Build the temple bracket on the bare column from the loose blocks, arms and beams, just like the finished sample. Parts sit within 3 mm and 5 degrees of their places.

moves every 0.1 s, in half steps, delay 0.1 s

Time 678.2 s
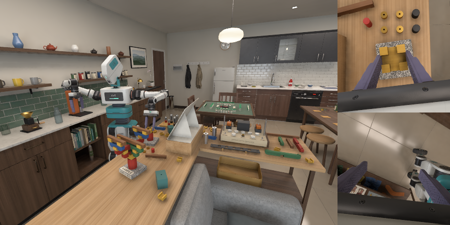C516 R283595630500600500510500600128e233540685 L458634582488591461404500529057e493570678

hold
L500500500500500500513
hold
hold
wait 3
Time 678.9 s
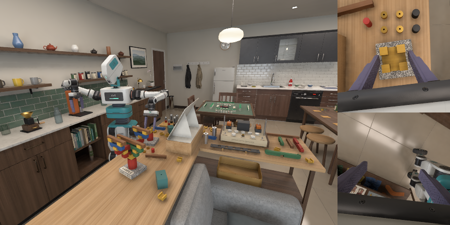C516 R283595630500600500510500600128e233540685 L458635582488591461404500529070e493570678

L500498500
L500486500
L500470500500500500474
L503446503500498500500
L508428509499496501500
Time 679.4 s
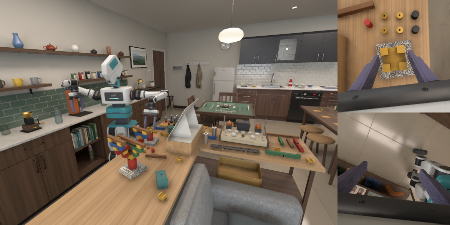C516 R283595630500600500510500600128e233540685 L458631582488591461404500529070e493570678

L532436539491488505500
L555452569485480508500
L568472586484476512500
L572488591487474512500
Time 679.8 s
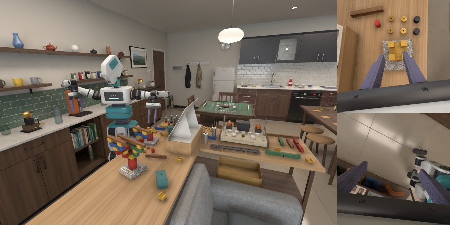C516 R283595630500600500510500600128e233540685 L467617592489587452402498518044e495582697

L572498591489472512500e477590606
L572500591491472514500e465588593
L575502591494470514500e460572581
L580502590498468515500e462550569
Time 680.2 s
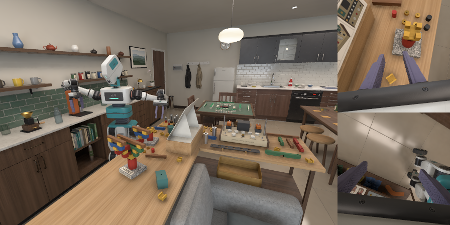C516 R283595630500600500510500600128e233540685 L483616613492581442401488497044e488600719

L585502587502468514500e467534553
L590502583503468513500e473520542
L594502579506468513500e484506530
L599504575511468512500e496492517
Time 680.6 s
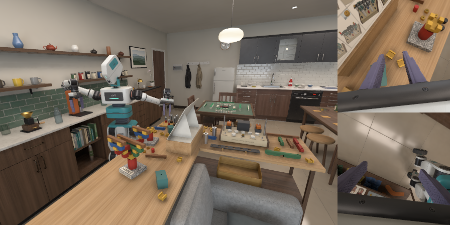C516 R283595630500600500510500600128e233540685 L502616632498581441406477473044e482606729

L604504569513468512500e507480505
L607504563516468509500e515458505
L610504558519468507500e523442501
L613504555521468506500
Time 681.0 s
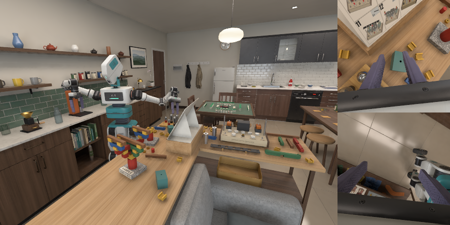C516 R283595630500600500510500600128e233540685 L525616647503586449418473449044e485598730

L614508554521470503500
L613516555523470501500
L609534553526470499500e522462462
L599554548526472496500e519474459
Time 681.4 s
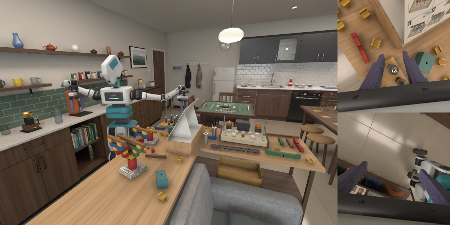C516 R283595630500600500510500600128e233540685 L549619659509593465433480429044e490587723

L580572539524474494500e512482471
L558582532523476493500e507494481
L534574520519482494500e502504487
L519560510513488494500
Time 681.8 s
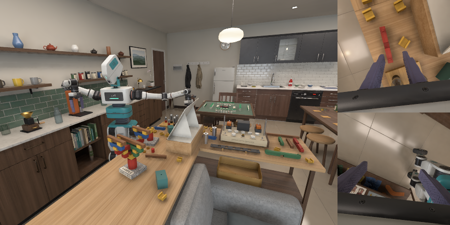C516 R283595630500600500510500600128e233540685 L564635667515598484447495415044e492586717

L510542505507492496500
L503524503503496497500
L500510500
L500504500
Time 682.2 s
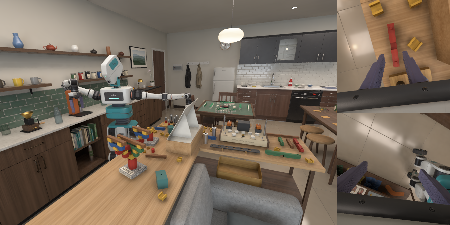C516 R283595630500600500510500600128e233540685 L566643668518598490451500413044e492586717

hold
hold
L500512500
L497526500
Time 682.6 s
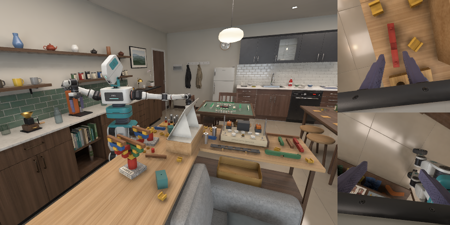C516 R283595630500600500510500600128e233540685 L566644668518598490451500413044e492587717

L497542500
L497552500
L500548500e497518497
L500538500
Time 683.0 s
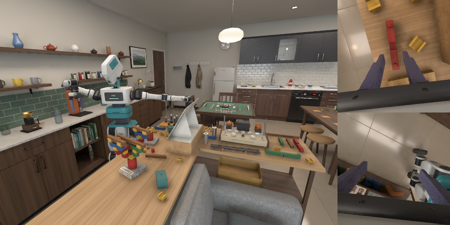C516 R283595630500600500510500600128e233540685 L565653668518598490451500413044e492589718

L500524500
L500514500
hold
hold
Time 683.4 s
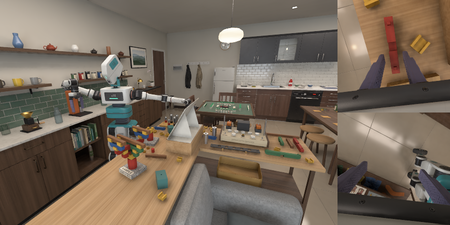C516 R283595630500600500510500600128e233540685 L565658668518598490451500413044e491590717

L500498500500500500464
hold
hold
hold
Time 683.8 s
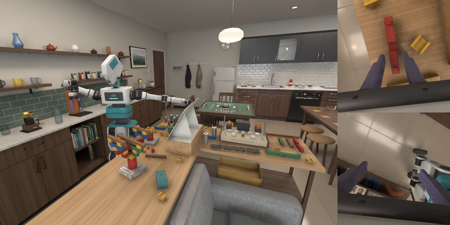C516 R283595630500600500510500600128e233540685 L565658668518598490451500413021e491590717

hold
hold
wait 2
L500486500
L500466500
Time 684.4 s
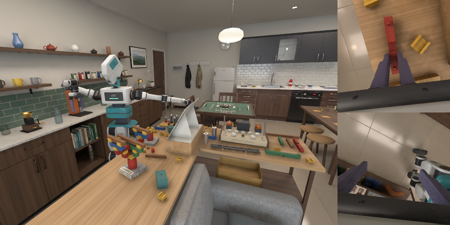C516 R283595630500600500510500600128e233540685 L565657668518598490451500413019e491590717

L500440497499506496500
L501416499496512490500e494492524
L500394500494516484500e491496532
L494380500494520481500e491488535
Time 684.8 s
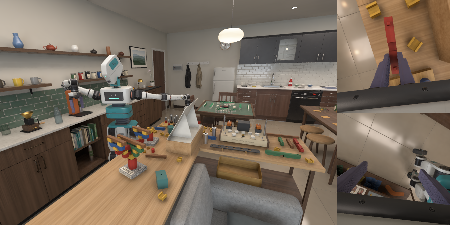C516 R283595630500600500510500600128e233540685 L566639667525596485444501417019e490588722

L477378501496524480500e488492538
L456386504497526481500e482500543
L430410511498526483500
L404436515500526484500
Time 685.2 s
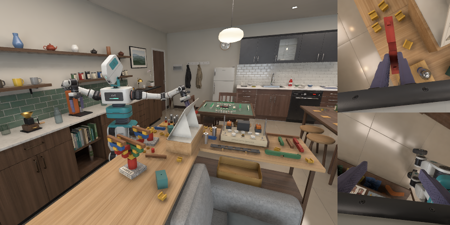C516 R283595630500600500510500600128e233540685 L556614668536591477430509429019e486587733

L386464513501528486500e455532564
L376488508502530487500e453536555
L376500487503530492500e464526540
L377502464506532495500e482514519
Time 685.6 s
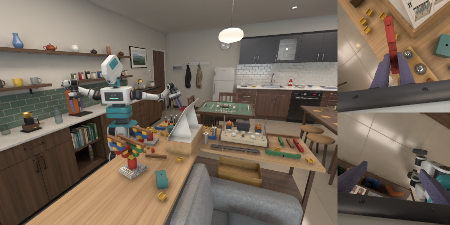C516 R283595630500600500510500600128e233540685 L530609669541586470418519446019e476594745

L386502441509532495500e508498491
L396504421509530498500e530484465
L406504407511532501500e547454453
L417502397513532502500e556438434
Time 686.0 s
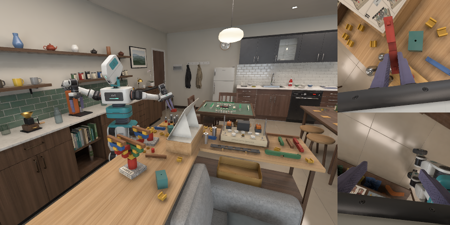C516 R283595630500600500510500600128e233540685 L509609656537587467410525465019e479592743

L421502393511530504500e558452409
L423504392509530508500
L424504393511530509500
L423502395512528511500
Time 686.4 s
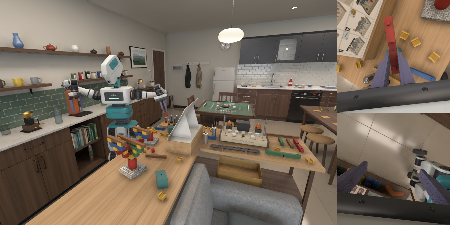C516 R283595630500600500510500600128e233540685 L490610630525592469403524492019e493578716

L423500395512528513500
L424500396510528515500
L424504396509526516500
L425506398507524517500
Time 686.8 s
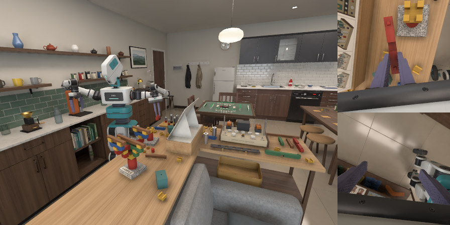C516 R283595630500600500510500600128e233540685 L473611606508597475402512514019e495573687

L433516410507520517500
L445526426505516514500e479490434
L466536453501510510500
L486538478498506504500
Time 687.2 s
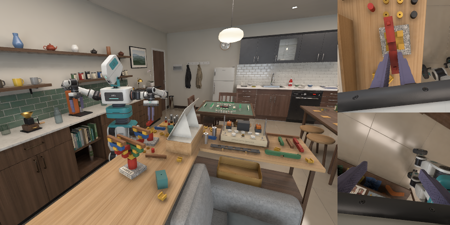C516 R283595630500600500510500600128e233540685 L461616590495598480404500527019e490571670

L498530494
L501514499
hold
hold
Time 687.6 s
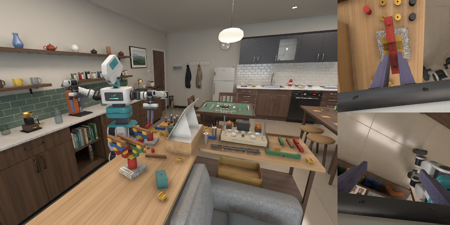C516 R283595630500600500510500600128e233540685 L460620589494598480404500528019e491572671

hold
L501508499
L501516499
L500518500
L500514500
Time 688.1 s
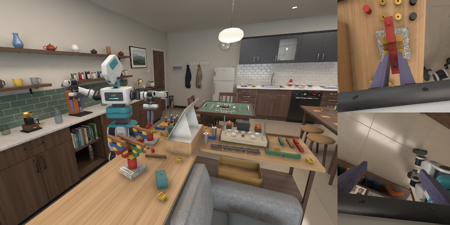C516 R283595630500600500510500600128e233540685 L460623589494598480404500528019e491572671

L500510500
L500508500
hold
hold
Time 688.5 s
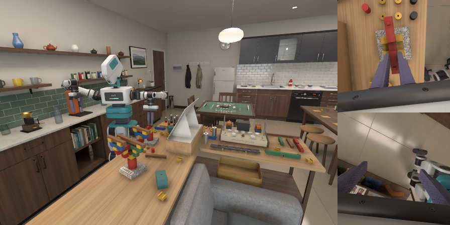C516 R283595630500600500510500600128e233540685 L460625589494598480404500528019e491573671

hold
L500504500
L500510500
L500512500
L500510500
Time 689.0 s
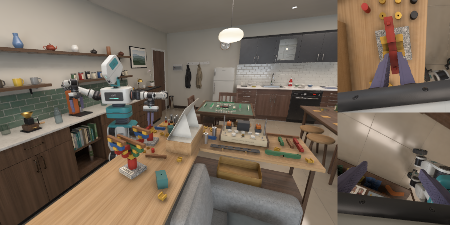C516 R283595630500600500510500600128e233540685 L460626589494598480404500528019e491573672

hold
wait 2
L500500500500500500513
hold
hold
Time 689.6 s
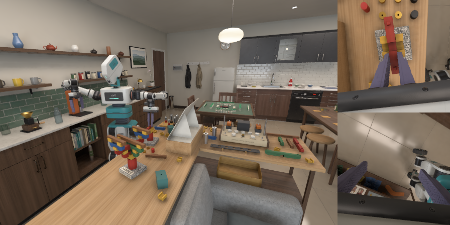C516 R283595630500600500510500600128e233540685 L460627589494598480404500528019e491573672

hold
hold
hold
R506504495501492501500 L500492500
R515512484501480504500 L500480500
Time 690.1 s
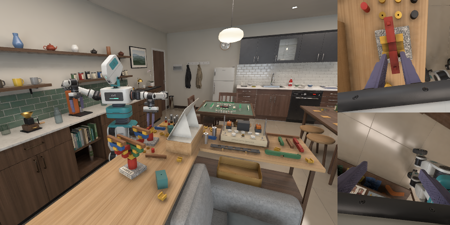C516 R283595630500600500509500600128e233540684 L460627589494598480404500528032e491573672

R523520472499462508500 L497458500500498500500
R532526461496444511500 L494434500500494500500
R537530454495430512500 L477418499500486500500
R538532453494420514500 L451414496501476501500
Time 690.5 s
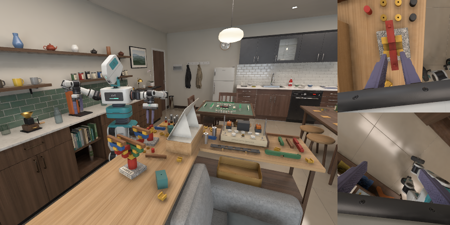C516 R289600623493600498474500597128e240538673 L459616589495598479403500524032e490571668

R540532451489416515500e532496458 L422422494503470500500
R540530451488416513500e525498467 L404440494501466499500
R540530451485416510500e514510474 L396456494500464500500
R541530450483414507500e504518480 L391468492500466500500e447464434
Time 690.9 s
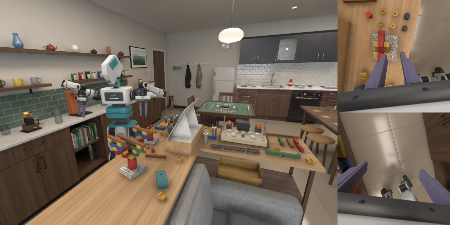C516 R298607612487598484421500562128e245538665 L441600588500598479400500501032e481564654

R546528449481416506500e498524486 L398476494500470500500
R548530449481418503500e492530488 L414482496500476500500e452464455
R547528453484424500500e489532491 L435488496501484501500e461466471
R544524459485436498500e491530492 L456490496500490503500
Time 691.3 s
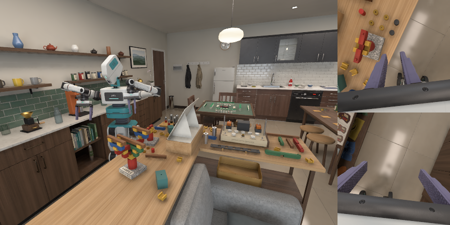C516 R308614601499594467400499502128e245544661 L420595586505598479402501480032e470556643

R536522465489452496500 L475494498
R527516473492466497500 L489498499500498500500
R518510484495480497500
hold
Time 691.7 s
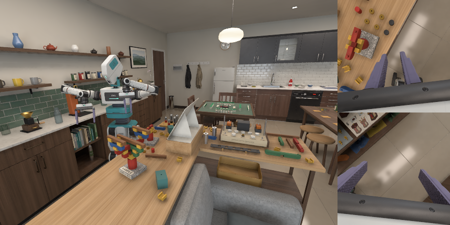C516 R316618594513592462405500468128e244549659 L415594586505598480403500476032e468555642

R501500499
hold
hold
B499500499
B497500495
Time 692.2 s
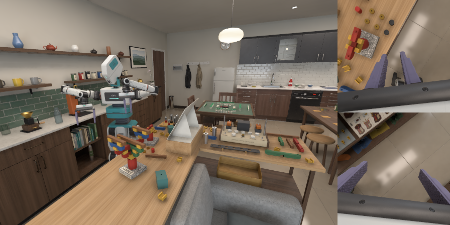C516 R316619594514591462406500467128e244549660 L415594586505598480403500476032e468555642

R499500501 B493500490
B488500485
B483500481
B479501476
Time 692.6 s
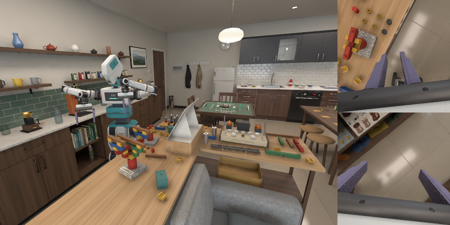C516 R313619598512591462405500470128e243549666 L412594587504598480402500479032e466555642

B475501470
L500500500 B472501465
R499500501 B468501462
B464501458
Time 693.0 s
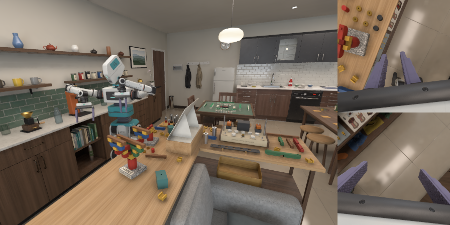C516 R304619613509591460402500478128e240549687 L402594594503598480401500488032e460555643

L499500501 B461501453
R500498503 B457502448
B454503444
B451503441
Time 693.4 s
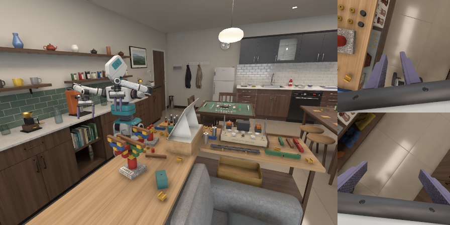C516 R291619644502591460400500495128e241549733 L383594608499598479400500505032e449555647

B449503438
R500500500 B446503435
B443504431
B440504428
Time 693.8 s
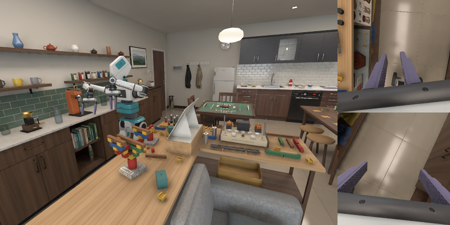C516 R282619682494591460401500515128e252549780 L366594628495598480403500524032e438555654

R501498501 L501498501 B439504426
B437504424
B435505422
B434505420
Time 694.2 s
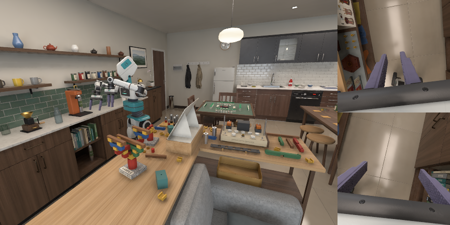C516 R282619728485591462407500537128e276549832 L351594657491598482411500546032e427555665

B433505419
R500500500 B432505418
B431505417
B431505416
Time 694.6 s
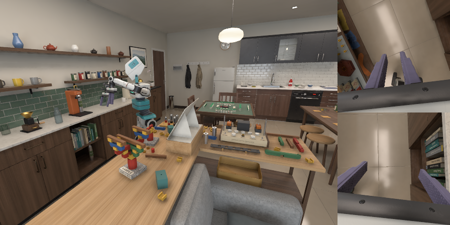C516 R295619777476591467420501560128e315549879 L343594690486598485426500567032e418555680

B431506416
B431506416
L500500497501502501500 B431505417
B431505417
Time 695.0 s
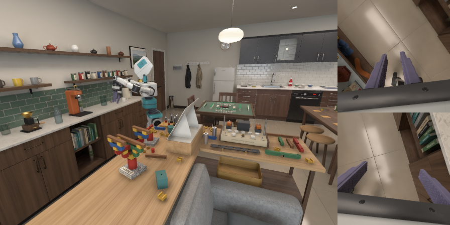C516 R320619822468591474438500579128e366549915 L344594725483598489446500584032e414555696

L500500500 B432505418
B434505420
B435505422
B436504423
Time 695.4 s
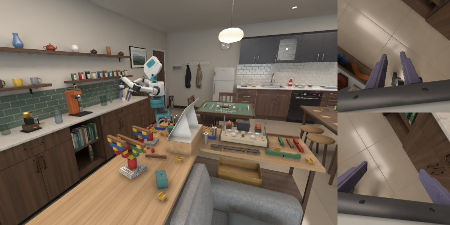C516 R355619858463591483460501592128e422549937 L354594758480598494470500595032e414555712

B438504425
B440504428
B443504430
B445504433
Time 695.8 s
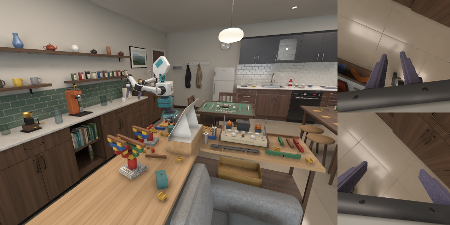C516 R393619882460591492482500598128e476549943 L370594785479598499492500600032e417555726

R499500499 B447503437
B450502440
R499500499 B454502443
L499502499 B457502447
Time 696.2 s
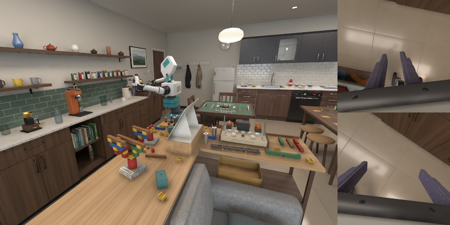C516 R429618895459591500502500600128e521549939 L388594805479598503512500599032e422555737

B460502452
B463502456
B466501460
B470501464
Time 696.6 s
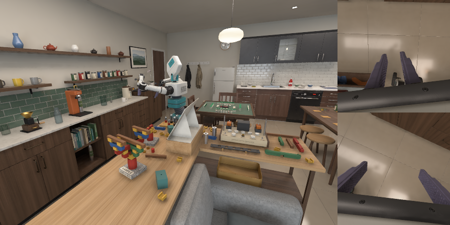C516 R458619900460591506516500599128e554549930 L403594817480598506526500596032e427555744

B475501469
L499500499 B479500474
R497502500 B482500479
B486500484
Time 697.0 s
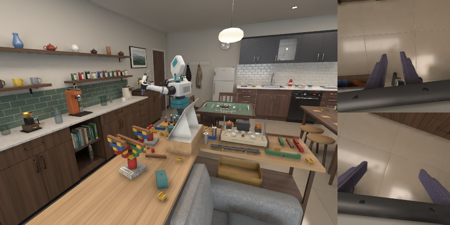C516 R476619901461591510525500597128e572549923 L414594823481598508535500594032e431555748

R497500497 L499500499500498500500 B491500488
B495500493
B497500499
B495500507
